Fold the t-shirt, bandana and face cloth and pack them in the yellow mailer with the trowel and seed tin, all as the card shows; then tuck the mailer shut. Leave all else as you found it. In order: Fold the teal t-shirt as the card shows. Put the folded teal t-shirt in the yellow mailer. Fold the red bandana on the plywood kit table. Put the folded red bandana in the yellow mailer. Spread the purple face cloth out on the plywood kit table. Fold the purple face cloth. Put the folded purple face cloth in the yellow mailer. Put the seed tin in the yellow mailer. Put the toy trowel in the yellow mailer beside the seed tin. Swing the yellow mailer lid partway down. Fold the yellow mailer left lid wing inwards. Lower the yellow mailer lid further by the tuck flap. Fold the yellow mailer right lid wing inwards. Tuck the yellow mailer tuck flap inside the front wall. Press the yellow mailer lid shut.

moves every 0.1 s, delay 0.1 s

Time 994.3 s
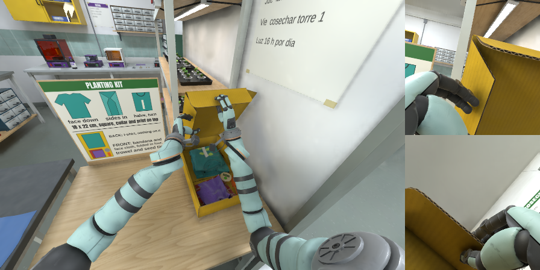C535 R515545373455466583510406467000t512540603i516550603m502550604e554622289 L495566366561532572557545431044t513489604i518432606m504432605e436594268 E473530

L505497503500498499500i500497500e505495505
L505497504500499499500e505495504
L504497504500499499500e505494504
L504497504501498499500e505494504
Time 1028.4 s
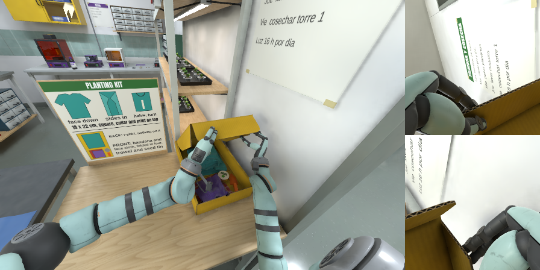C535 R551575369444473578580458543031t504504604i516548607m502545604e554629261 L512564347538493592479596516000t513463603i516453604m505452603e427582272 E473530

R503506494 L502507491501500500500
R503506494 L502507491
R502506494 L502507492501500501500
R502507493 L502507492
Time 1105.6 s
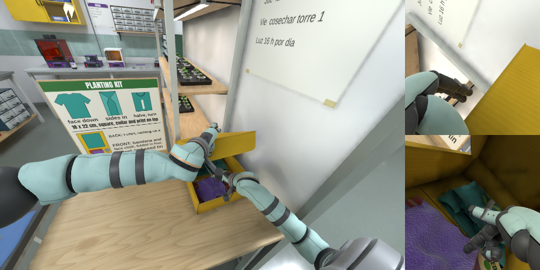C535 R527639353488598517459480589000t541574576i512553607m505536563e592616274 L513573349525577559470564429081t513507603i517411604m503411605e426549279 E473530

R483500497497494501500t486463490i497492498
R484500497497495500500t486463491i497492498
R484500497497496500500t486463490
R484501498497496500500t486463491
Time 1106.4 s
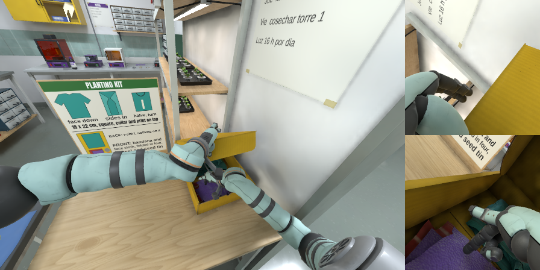C535 R512641351486599506446487583000t541574576i512552607m505536563e586616283 L513573349525577559470564429081t513507603i517411604m503411605e426549279 E473530

R492503499498497499500t485462490
R494504499498498498500t486463490 Lt498499500
R495503499498499499500t486463491i497492498
R497502499t485462490
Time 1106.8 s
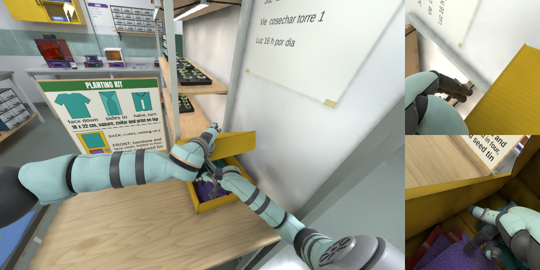C535 R508644351487599501442492581000t541574576i512553607m505536563e584616286 L513573349525577559470564429081t513507603i517411604m503411605e426549279 E473530

Rt486463491
Rt486463490
Rt485462490
Rt486463491i497492498
Rt486463491
Rt486463491
Rt485462490
Rt485462490
Rt486463491
Rt486463491i497492498
Rt485461490
Rt486463491
Rt486463491i497492498
Rt485462490
Rt486463491
Rt486463490
Rt485462490
Rt485462490i497492498
Rt485462490 Lt497499500
Rt486463491
Rt486463490
Rt485462490
Rt486463491
Rt486463491
Rt485462490i497492498
Rt486463491i497493498
Rt486463490i497492498
Rt485462490i497492498
Rt485462490
Rt486463490
Rt486463491
Rt486463490
Rt486463491
Rt486463490i497492498
Rt485462490
Rt486463491
Rt486463491i497492498
Rt486463491 Lt498499500
Rt485462490
Rt485462490
Rt486463491
Rt486463491i497492498
Rt485461490
Rt486463491
Rt486463491i497492498
Rt485462490
Rt486463491
Rt486463490
Rt485462490
Rt485462490i497492498
Rt485462490
Rt486463491
Rt486463490
Rt486463491
Rt486463490
Rt486463491i497492498
Rt485462490
Rt486463491
R499498499499501500500t486463491i497492498
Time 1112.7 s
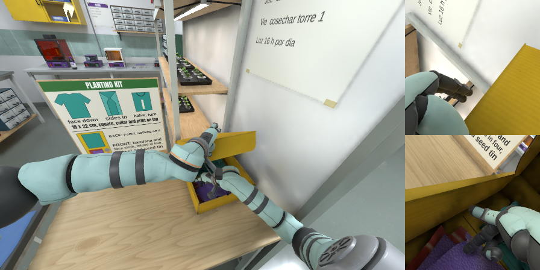C535 R508644351487599500442493581000t541574576i512553607m505536563e583616286 L513573349525577559470564429081t513507603i517411604m503411605e426549279 E473530

R499498499498502501500t485462490
R498499499498502502500t485462490
R498499499498503502500t486463490
R499498498497504503500t486463491
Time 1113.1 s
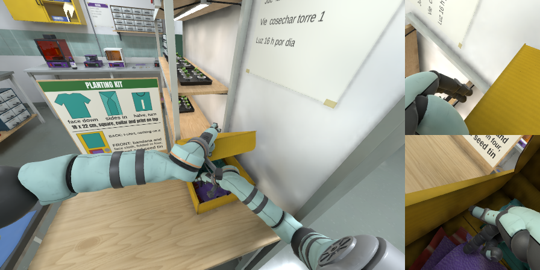C535 R507644351485599497445494583000t541574576i512552607m505536563e583617286 L513573349525577559470564429081t513507603i517411604m503411605e426548279 E473530

R498498498497504503500t485462490i497492498
R498498499497504504500t486463491
R498498499496505504500t486463491
R497499498495506504500t485462490i497492498
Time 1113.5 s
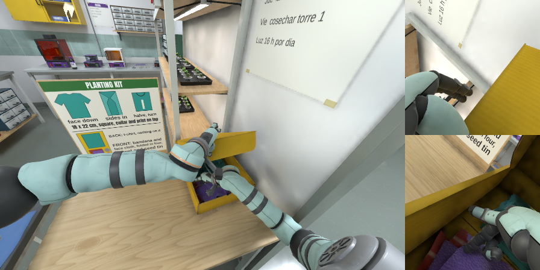C535 R506644350479598493450495587000t541574576i512553607m505536563e582618285 L513573349525577559470564429081t513507603i517411604m503411605e426548279 E473530

R497499498495506504500t486463491
R497499498495506505500t486463490
R497498498495506505500t485462490
R497498498495506505500t485462490
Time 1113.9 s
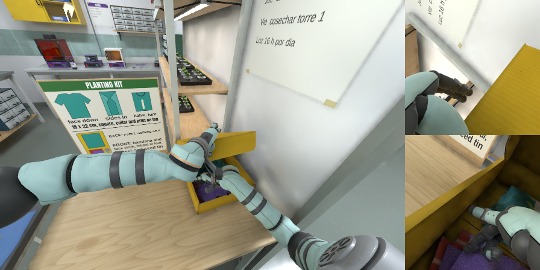C535 R505644349471595488459500591000t541574576i512553607m505536563e580619284 L513573349525577559470564429081t513507603i517411604m503411605e426548279 E473530

R497499498495506505500t485462490i497492498
R497499498495506505500t486463491
R496499498495505505500t486463490
R496499498495505505500t486463491i497492498
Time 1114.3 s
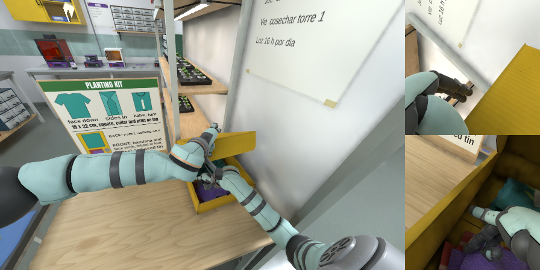C535 R504644349463591483467504594000t541574576i512553607m505536563e578620283 L513573349525577559470564429081t513507603i517411604m503411605e426548279 E473530

R496499498495506504500t486463490
R496500497495505504500t486463491 Lt497499500
R496500497496505505500t485462490
R496500497496504504500t486463491
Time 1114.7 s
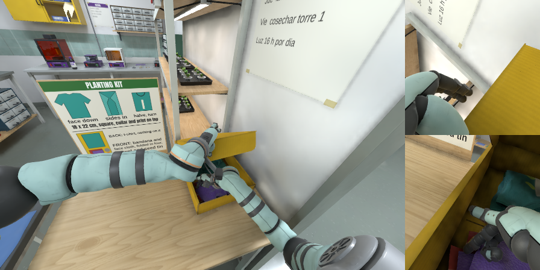C535 R502645348456587479474509596000t541574576i512553607m505536563e576621281 L513573349525577559470564429081t513507603i517411604m503411605e426548279 E473530

R496500497496503503500t486463491i497492498
R495501498497502502500t485462490
R495502498497502502500t485462490
R496502498t486463490i497492498
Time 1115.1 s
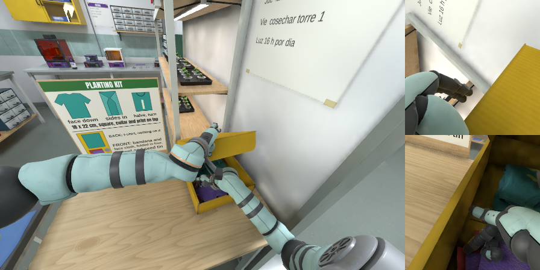C535 R500646347450583477478514597000t541574576i512553607m505536563e574622280 L513573349525577559470564429081t513507603i517411604m503411605e426548279 E473530

R498502498499501501500t486463491
R498503498t485462490
R499503499t486463491
R499502499t484464491i498492498
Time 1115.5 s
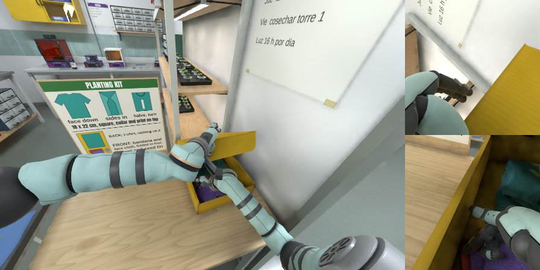C535 R499647347449582476479516597000t541574576i512553607m505536563e573623279 L513573349525577559470564429081t513507603i517411604m503411605e426548279 E473530

Rt482463491i498491498
Rt482464492i499490498
Rt482464492
Rt480463492i500491498
Rt479463492i500491498
Rt479464492
Rt480465493i501490498
Rt480465493
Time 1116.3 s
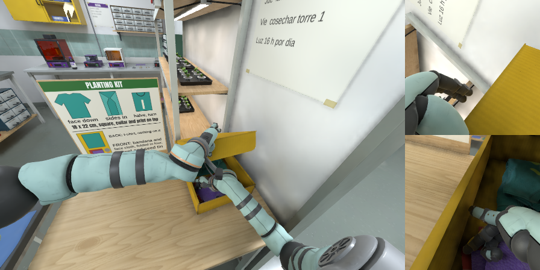C535 R499648347449582476479516597000t541574576i513551607m505536563e573623279 L513573349525577559470564429081t513507603i517411604m503411605e426548279 E473530

Rt478464492
Rt479465493
Rt479465493i502490498
Rt479466493
Rt478464492
Rt479465493
Rt479465493
Rt478464492
Rt477464492
Rt478464492
Rt479466493
Rt479465491
Rt479466493
Rt479465493
Rt478464492
Rt479466493
Rt479466493
R500499499t478464492
R500500499t478464492
R500500499t479466493
R500500499t480466492
Rt479466493i502489497
R500501499t479466493i502488497
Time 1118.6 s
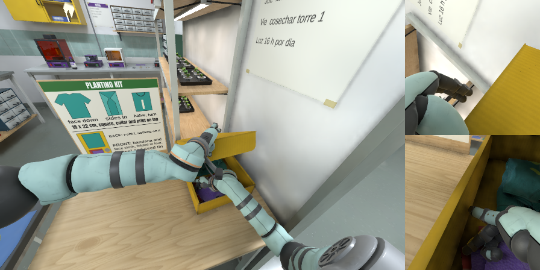C535 R499648347449582476479515597000t541574576i513550607m505536563e573623279 L513573349525577559470564429081t513507603i517411604m503411605e426549279 E473530

Rt479466493i502488497
Rt477464493i502488496
Rt478466494
Rt478466493i502488496
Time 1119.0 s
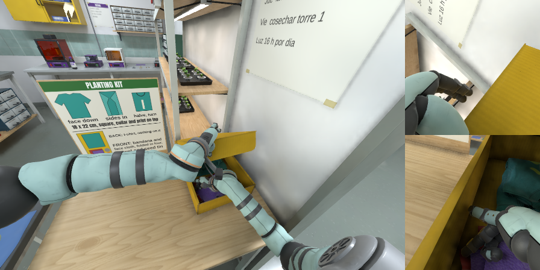C535 R499649347449582476479515597000t541574576i513546606m505536563e573623279 L513573349525577559470564429081t513507603i517411604m503411605e426549279 E473530

Rt479466493
Rt478464492i501494498
Rt479466493
Rt479466493i501493498
Rt478465492i501492498
Rt477464492
Rt479466493
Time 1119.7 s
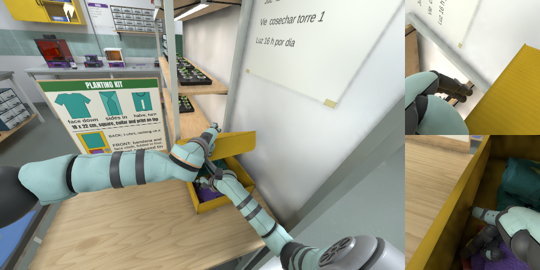C535 R499649347449582476479516597000t541574576i514545606m505536563e573623279 L513573349525577559470564429081t513507603i517411604m503411605e426549279 E473530

Rt478465492
Rt478465491i502491497
Rt479466493i502490497
Rt477465492
Rt477465492i502489496
Rt479466493
Rt478465492
Rt477465492i501496499
Rt477465492i500498500
Rt479466493
Rt478465492
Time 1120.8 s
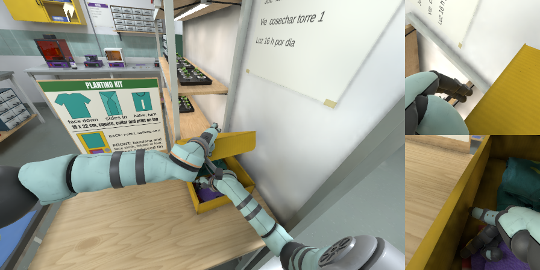C535 R499649347449582476479515597000t541573577i513546606m505536563e573623279 L513573349525577559470564429081t513507603i517411604m503411605e426549279 E473530

Rt477465492i501493498
Rt477465492i501492498
Rt479466493i502491497
Rt478465492i502490497
Rt478465492i502489496
Rt477465492i502489496
Rt479466493
Rt478465492i501495498
Rt479466492i501496499
Rt477465492i500497499
Rt477465492i500498500
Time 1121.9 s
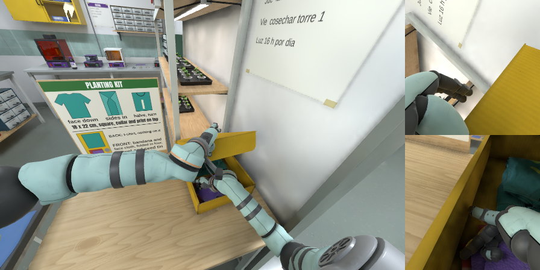C535 R499649347449582476479516597000t541574576i514543605m505536563e573623279 L513573349525577559470564429081t513507603i517411604m503411605e426548279 E473530

Rt479466493
Rt478465492
Rt478465492
Rt477465492i501495499
Rt479466493i501494498
Rt478465492
Rt478465492i501492498
Rt477465492i502491497
Rt478466493i502490497
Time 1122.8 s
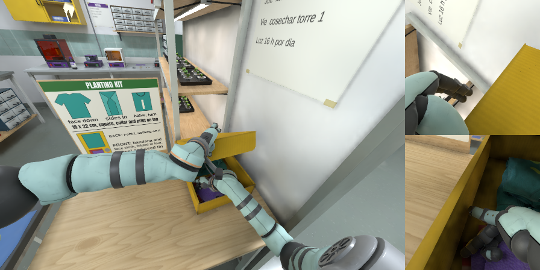C535 R499649347449582476479515597000t541574576i513546606m505536563e573623279 L513573349525577559470564429081t513507603i517411604m503411605e426549279 E473530

Rt477465492
Rt479466492i502490497
Rt477465492
Rt477465492i502489496
Rt479466493i502488496
R499499499t478465492i501493498
R499499500t477465492i500497499
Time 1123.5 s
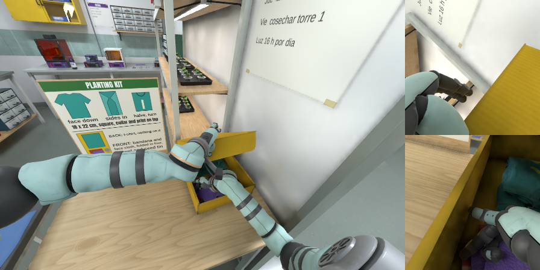C535 R499649347449582476479516597000t542574576i514543605m505536563e573623279 L513573349525577559470564429081t513507603i517411604m503411605e426548279 E473530

R499499501t477465492i500497499
R499500502t478466493i501496499
R499500502t477465492i501495498
R499500502t479466492i501494498
